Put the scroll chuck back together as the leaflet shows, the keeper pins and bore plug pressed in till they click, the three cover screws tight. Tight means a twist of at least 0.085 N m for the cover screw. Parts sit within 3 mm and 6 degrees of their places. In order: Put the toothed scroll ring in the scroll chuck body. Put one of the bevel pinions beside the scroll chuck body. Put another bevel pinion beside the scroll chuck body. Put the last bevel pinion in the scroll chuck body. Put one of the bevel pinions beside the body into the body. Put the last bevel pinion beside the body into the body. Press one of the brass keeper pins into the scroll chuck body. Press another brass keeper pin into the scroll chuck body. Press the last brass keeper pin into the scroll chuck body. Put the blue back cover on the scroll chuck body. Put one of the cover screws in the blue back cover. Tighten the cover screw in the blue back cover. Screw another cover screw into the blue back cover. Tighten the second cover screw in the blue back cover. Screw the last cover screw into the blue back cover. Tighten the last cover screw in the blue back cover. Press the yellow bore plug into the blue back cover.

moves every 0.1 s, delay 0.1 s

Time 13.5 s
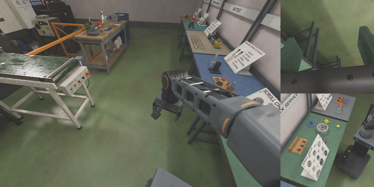C544 R528607324499600500413499549094e551538246 E529544

B567496440
B566496441
B562497446
B556497451
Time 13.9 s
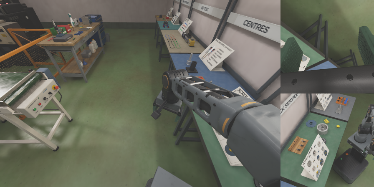C544 R529607324499600500413499549094e548538243 E529544

B547498458
B538498467
R499500499 B525499479
B513499491
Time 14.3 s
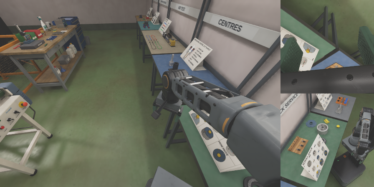C544 R528607324499600500413499549094e548538243 E529544

hold
hold
R500500500
hold
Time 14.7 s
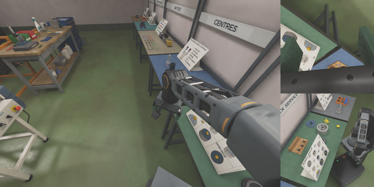C544 R528607324499600500413499549094e548538243 E529544

hold
B500500500 E497500
E482499
E457498
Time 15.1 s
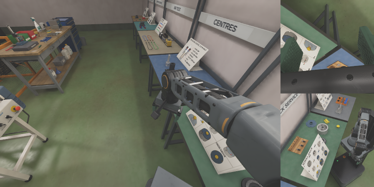C544 R528607324499600500412499548094e548538244 E529544

E426497
E395497
E369496
E349495
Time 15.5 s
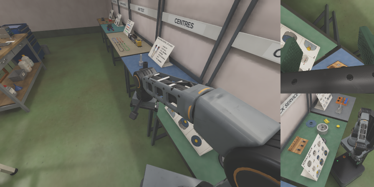C543 R497607328499600500402499519094e541538258 E511543

E338494
E336494
E343494
E359495
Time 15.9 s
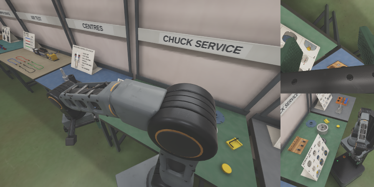C542 R435608304499600499412499453094e513539277 E472542

E382496
E412497
E446498
hold
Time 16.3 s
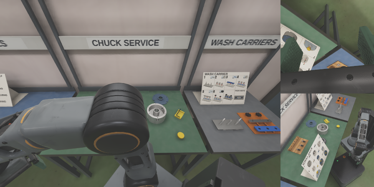C541 R406608264500600499444499417094e488539277 E444541

hold
hold
hold
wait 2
R504500505500501500460
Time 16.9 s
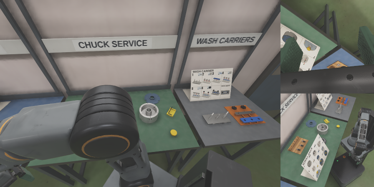C541 R404608259500600499449499414094e485539276 E441541

R508500512500502500460
R516500523500504500460
R523501534500506500460
R530505544500508500462
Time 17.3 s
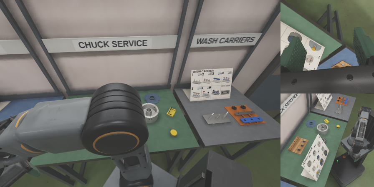C541 R409608266500600499445499416075e490539277 E441541

R533510549500509500500
R534518550501509499500
R534525549501509499500
R532530547501509499500
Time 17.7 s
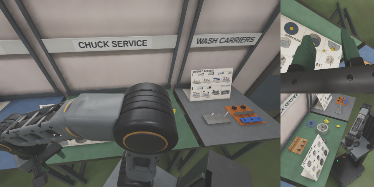C541 R422614285500600499435499424042e502539278 E441541

R531533546501509500500
R531535545501508500500
R531536544500508499500
R530536544500508499500
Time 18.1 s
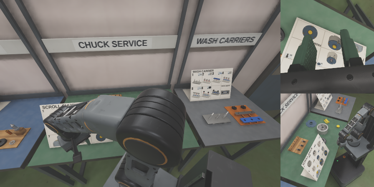C541 R435628305499600499426499432042e505540274 E441541

R530536545501508500500
R530536545501508500500
R531536545501508499500
R530536545501508499500
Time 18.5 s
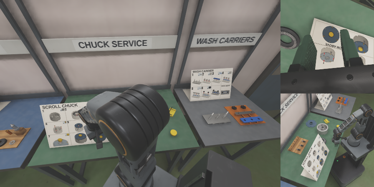C541 R448643323499600499419499442042e496539277 E441541

R530535544501508500500
R530535545501508500500
R530535545501508499500
R530536545501508499500
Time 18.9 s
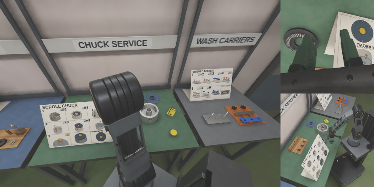C541 R460657342499600499412499452042e487541293 E441541

R530536544501508500500
R527532540501507500500
R523527534501506499500
R516519524501504499500
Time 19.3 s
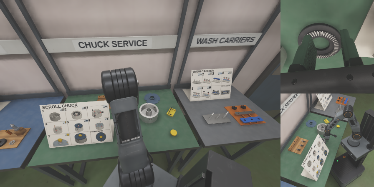C541 R472671359499600499408499462042e484548314 E441541

R510512515501503500500
R504505508
hold
hold
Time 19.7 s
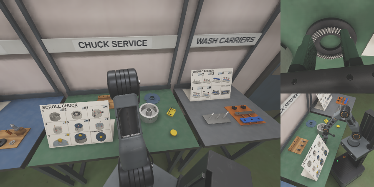C541 R476675364500600500406500465042e485553322 E441541

hold
R499503505
R496506511
R493511520
R491515527
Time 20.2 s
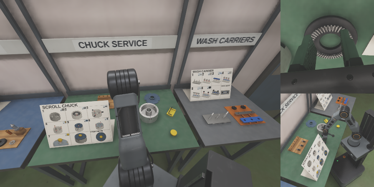C541 R475677366500600500406500465042e485554324 E441541

R492519525
R494521518
R496518509
R498514504
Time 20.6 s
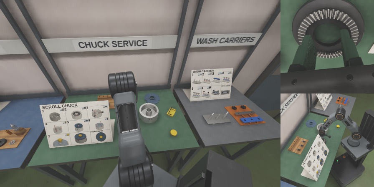C541 R472684376500600500406500465042e482562332 E441541

R500508501
R501504500500500500517
R500502500
R500502500
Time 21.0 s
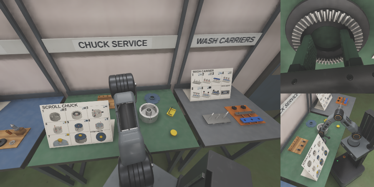C541 R471688377500600500406500465042e482565335 E441541

R500503500
hold
hold
hold
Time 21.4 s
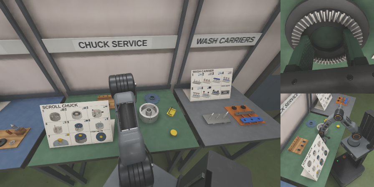C541 R471688377500600500406500465051e482565336 E441541

hold
R500502500
R500496500
R500489500
R500482500
R500479500
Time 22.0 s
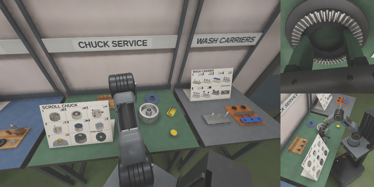C541 R471686376500600500406500465051e482564334 E441541

R500486500
hold
hold
hold
hold
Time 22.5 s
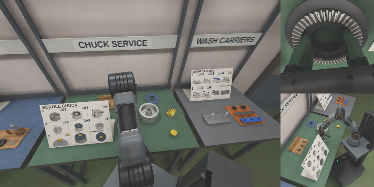C541 R471683377500600500406500465051e482562332 E441541

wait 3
R503492501
R507486503
R513475506
R519466508
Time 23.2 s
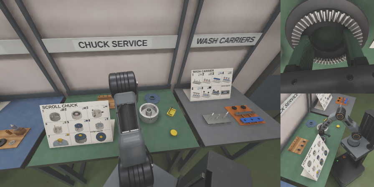C541 R473680377500600500406500465051e483560331 E441541

R526457511
R533455513
R542463517
R550476521
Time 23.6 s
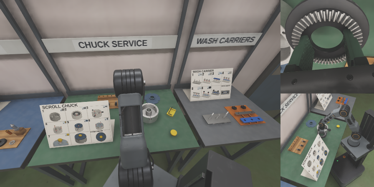C541 R485664382500600500406499465051e490554324 E441541

R554490523
R554499523
R548505520
R539506518
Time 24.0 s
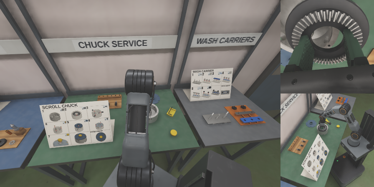C541 R507661392499600500406499465051e499556326 E441541

R527505512
R517502507
R507499503
R502497501
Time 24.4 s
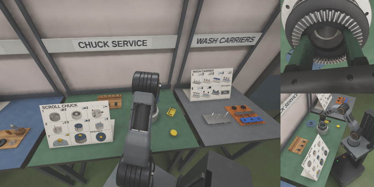C541 R517664396500600500406500465051e505561331 E441541

hold
hold
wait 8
R500502499
R499507499500501500500
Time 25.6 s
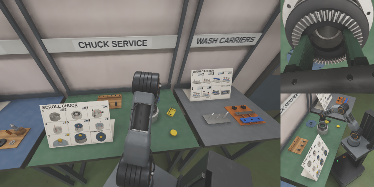C541 R517664397500600500406500465051e505561332 E441541

R499510499
R499510499
R500509499
R500508499
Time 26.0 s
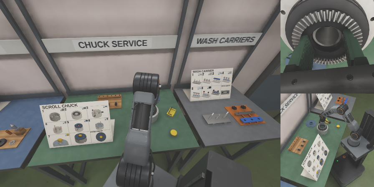C541 R517669396500600500406500466051e505563334 E441541

R500508500
R500508500
R500509500
R500511499
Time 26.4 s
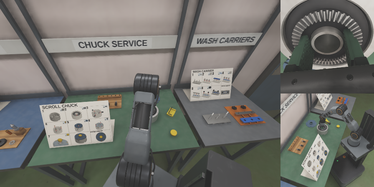C541 R517674396500600500406500466051e506566336 E441541

R499512499
R499512500
R500511500
R500509499
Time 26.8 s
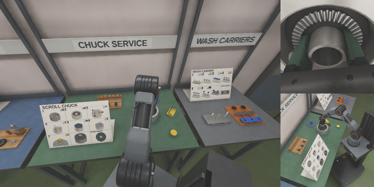C541 R517681397500600500406500466051e506569339 E441541

R500503499
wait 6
R500501499500500500497
R500500499
hold
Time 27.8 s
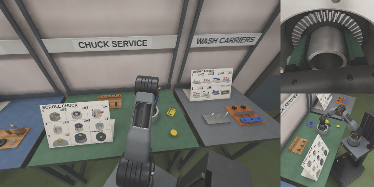C541 R517683397500600500406500466051e507570340 E441541

R500500499500500500509
R500500499500500500497
hold
R500497499
R499494500
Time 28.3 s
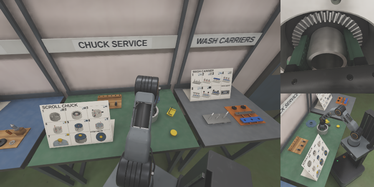C541 R517683397500600500406500466050e507570340 E441541

R499491500
R499488500500500500509
R499486500501500500509
R500485500501500500510
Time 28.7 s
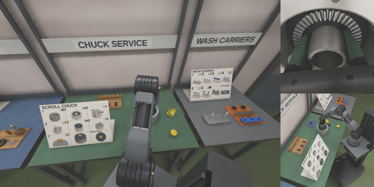C541 R517681396500600499406500466050e506570339 E441541

R499488500500500500508
hold
R500497500500500500500
hold
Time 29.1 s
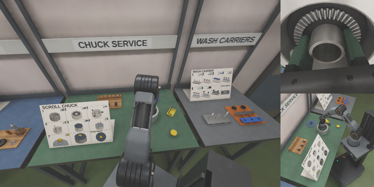C541 R517679396500600500406500466051e506568338 E441541

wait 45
R500495499
R500490499
R499484500
R494475501
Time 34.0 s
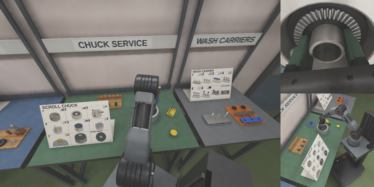C541 R517678396500600500406500466051e506567338 E441541

R485470504500501500497
R465471509501503500500
R443478516501505501500
R424487522502505504496
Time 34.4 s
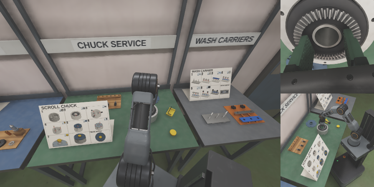C541 R513669397503600499405503468051e501563335 E441541

R418496523503505505497
R425510518501505504497
R442514516500506504497
R447514517500507503500
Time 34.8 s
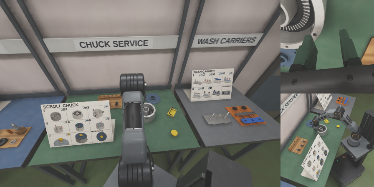C541 R489667404503600500404503473040e491566338 E441541

R445515517500507501500
R444514517500506501497
R444513516500506501500
R448512514501505501500
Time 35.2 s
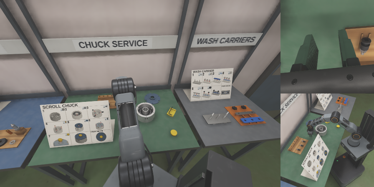C541 R463673412501600500401501484037e479577343 E441541

R456511511501504500497
R469507507
R481505504500501500500
R491502502
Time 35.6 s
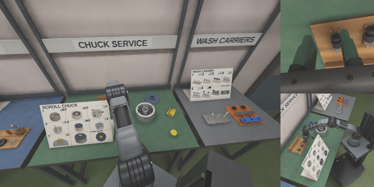C541 R445677417501600500401501489042e471588347 E441541

R498501501
hold
hold
hold
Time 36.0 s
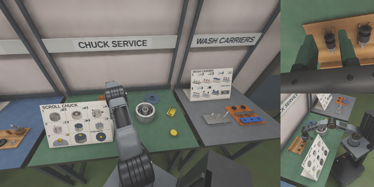C541 R442677418500600500401500490036e469589347 E441541

hold
R499505505500501500503
R499511510
R499518510
R499521507
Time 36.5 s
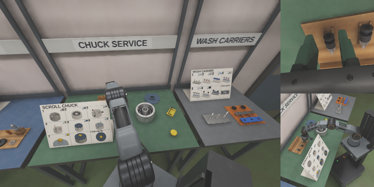C541 R442679420500600500400500490037e469593348 E441541

R499520504
R500515502
R500508500
hold
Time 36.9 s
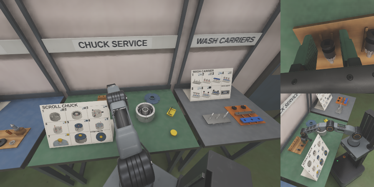C541 R442687422500600500400500490039e469601350 E441541

hold
R500500500500500500461
hold
hold
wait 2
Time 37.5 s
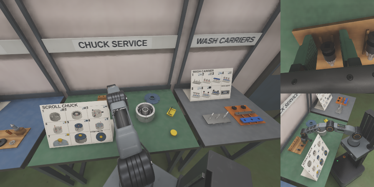C541 R442688422500600500400500490039e469601350 E441541

hold
hold
hold
R500499500
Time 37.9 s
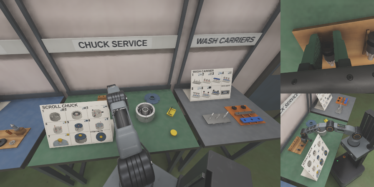C541 R442688422500600500400500490021e468601350 E441541

R500494500
R500488500
R500485500
R500485500
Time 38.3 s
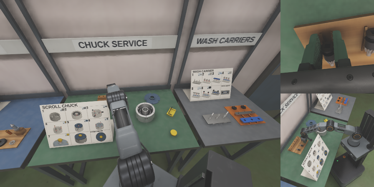C541 R442685422500600500400500490021e469600350 E441541

R500490500
hold
hold
hold
R504498497
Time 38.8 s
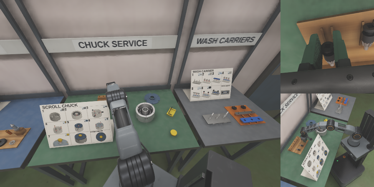C541 R442682422500600500400500490021e469597349 E441541

R510496493
R520493485
R528490478
R537487471
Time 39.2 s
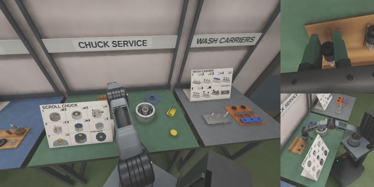C541 R446681419500600500400500490021e471591348 E441541

R544485466
R547484463
R547483463
R547484463499500500500
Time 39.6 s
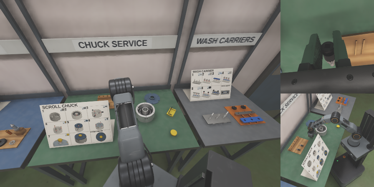C541 R461676407500600501400500490021e480572341 E441541

R547485463
R547487463
R547489463
R548492463
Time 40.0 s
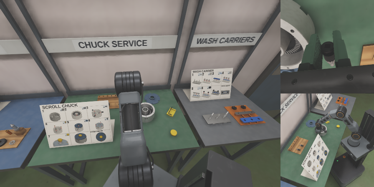C541 R483669390500600501400500491021e490559330 E441541

R548495463
R548497463
R548499464
R543499468
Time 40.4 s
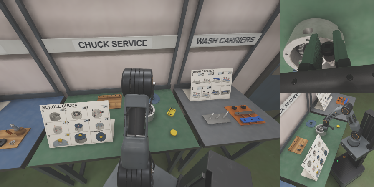C541 R503666375500600501400500491021e499551320 E441541

R535500473
R524500481
R515500489
R507499496
